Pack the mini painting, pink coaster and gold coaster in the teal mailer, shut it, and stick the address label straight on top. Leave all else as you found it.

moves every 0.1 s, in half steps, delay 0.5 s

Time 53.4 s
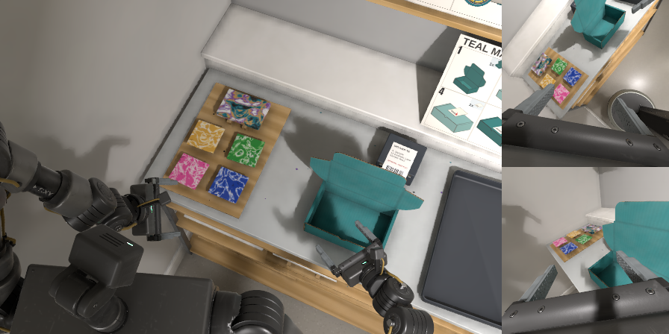C565 R538837360450531581585499553110e547831249 L440802365545582534505536407110e382687346

hold
R499500502
R495500503
R490502509500498503500
R480504517499498504500
R474506525499498507500
R464506530498496509500
R457506537497494510500
R447506542497494510500
R438506547498494512500
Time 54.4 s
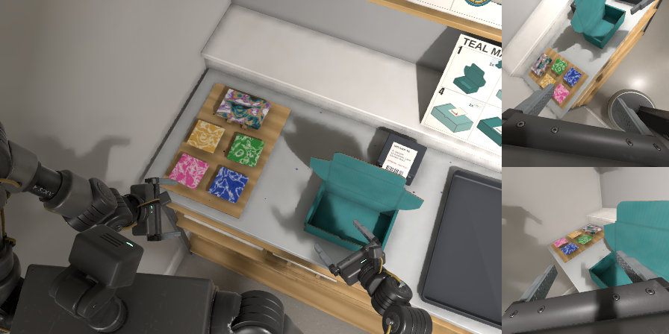C565 R536837362448530580584501554110e548832251 L441802365545582534505536407110e382687346

R429504551498492512500
R422500553495490512500e503522562
R414498553494488513500e505518566
R406494554494488513500e504518573
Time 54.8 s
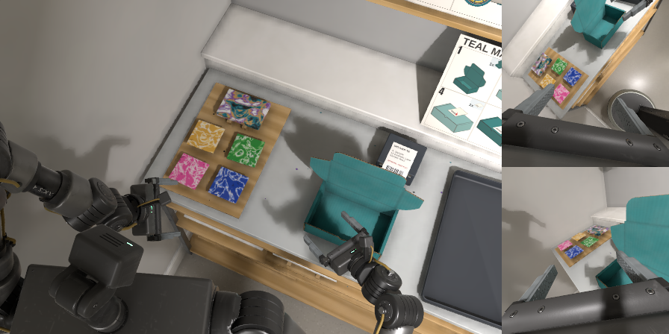C565 R527838369444528578582507557110e548836258 L441802365545582534505536407110e382687346

R398492553494486511500e500518581
R392488548494486508500e499514585
R387486542492484506500e501510589
R384484536492484506500e500504594
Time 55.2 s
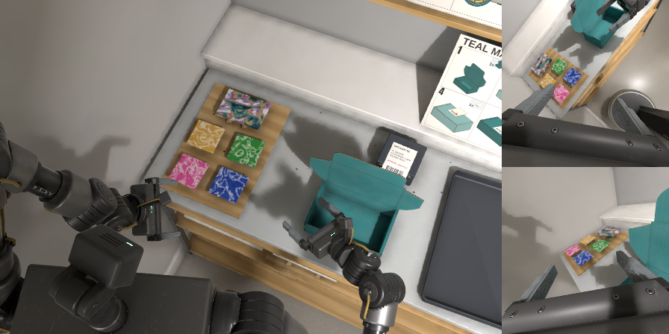C565 R514839378438525574578515561110e548841267 L440802365545582534505536407110e382687346

R386482530492484504500e502498595
R386484522492484501500e500490597
R386486515490484499500e501484599
R391490506488484495500e501478599
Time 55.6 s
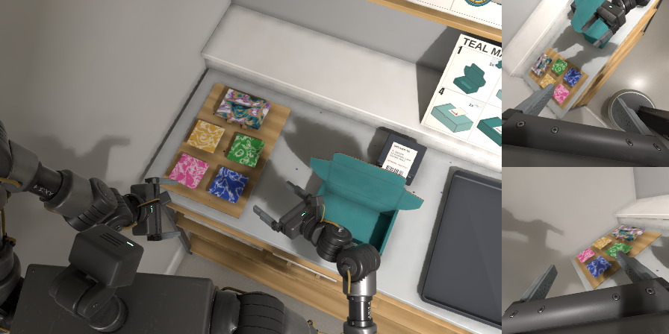C565 R493837389429523566570523567110e548844284 L441802365545582534505536407110e382687346

R398494498491486492500e499470598
R406498492491486490500e500464594
R415504487490488487500e501456592
R429512482490490484500e502450588
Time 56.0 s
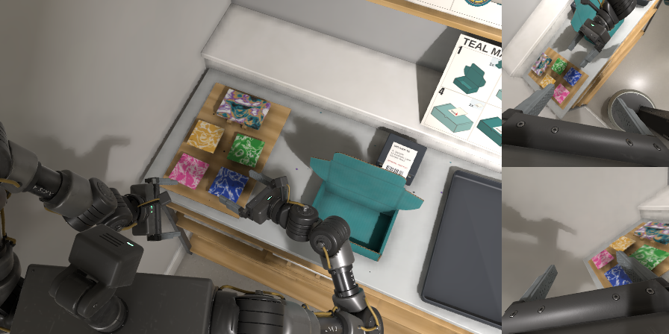C565 R470834394422525557562529573110e548844303 L441802365545583534505536407110e382687346

R443518481491494482500e503448581
R454524480493496481500e503444575
R467528480494498479500e502440572
R480532483494498479500e503436565
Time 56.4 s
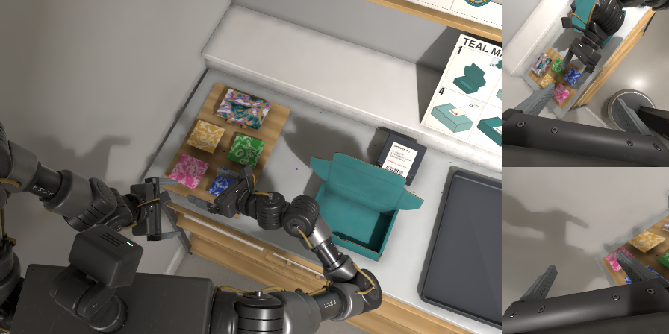C565 R449833394418534546556531577110e547839323 L440802365545582534505536407110e382687346

R493532486495502478500e505438559
R506534489497504479500e502434551
R515534492498506477500e504434548
R524534496498506477500e504436542
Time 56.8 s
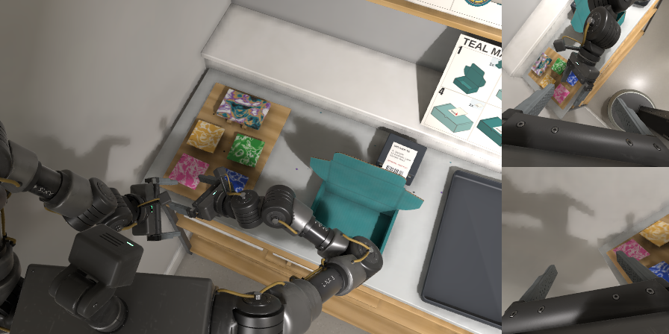C565 R438837390422546541557528577110e547829339 L441802365545582534505536407110e382687346

R530530499499508479500e501438537
R536530501500508482500e503442528
R539524504500508482500e502444525
R540522505501510483500e502448523
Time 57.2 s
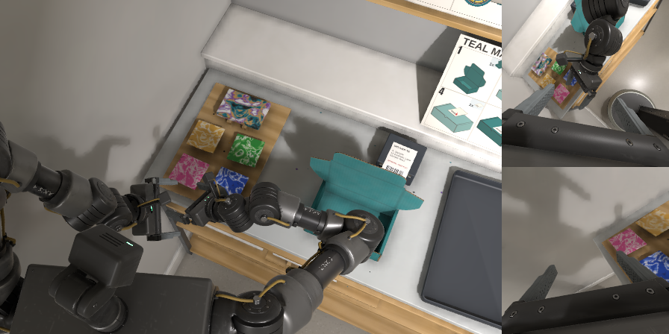C565 R437844388430559541562522575110e548816351 L440802365545582534505536407110e382687346

R539518506503510484500e499452520
R536516507502508486500e502460517
R532510506502508488500e501464514
R527508505502506491500e501470508
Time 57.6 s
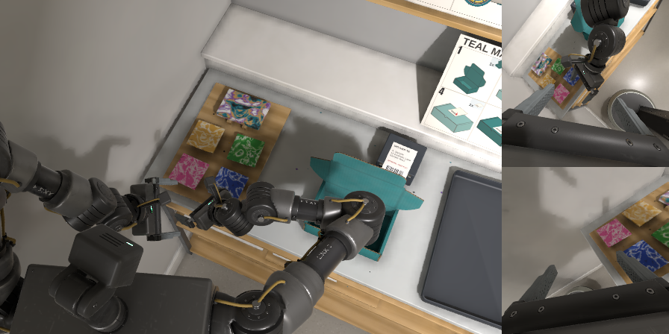C565 R444851388441568544569513571110e549804358 L440802365545583534505536407110e382687346

R523506504501504493500e502476507
R517506504499504494500e499482507
R510502501e497490503
R504500501501502498500e499496502
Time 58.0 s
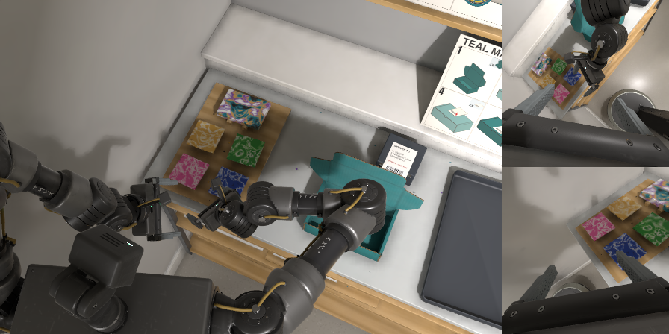C565 R451854389452573549574504567110e549795362 L440802365545582534505536407110e382688346

hold
hold
hold
B500500494
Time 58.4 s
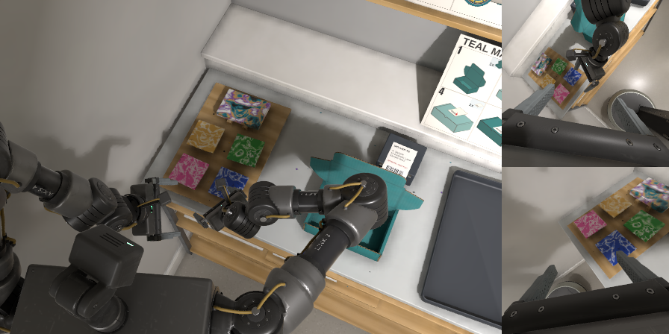C565 R456855390457574551577501564110e550789364 L441802365545582534505536407110e382687346

B500500483
R500500500 B500500468
R503500500 B500500455
R504500498 B500500444
L504500498 B500500436
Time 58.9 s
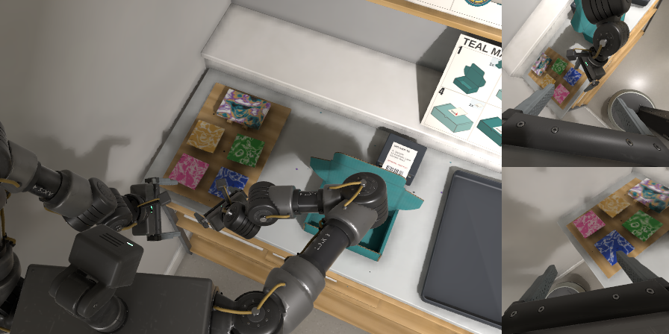C565 R456855390457574552577500564110e550789364 L441802365545582534505536407110e382688346

R503500497 B500500430
B500500424
B500500424
B500500424
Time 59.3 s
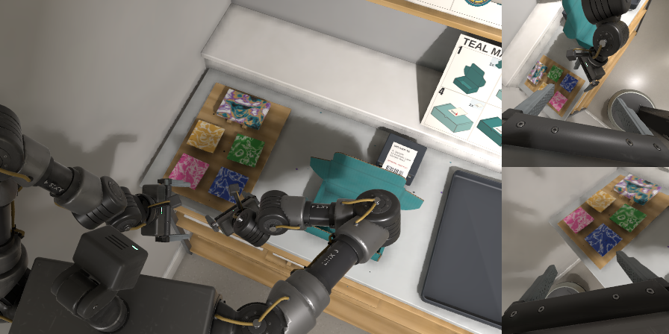C565 R467855386463574556583500556110e556789353 L449802363548582529495536407110e387688349

B500500428
B500500434
B500500442
B500500452
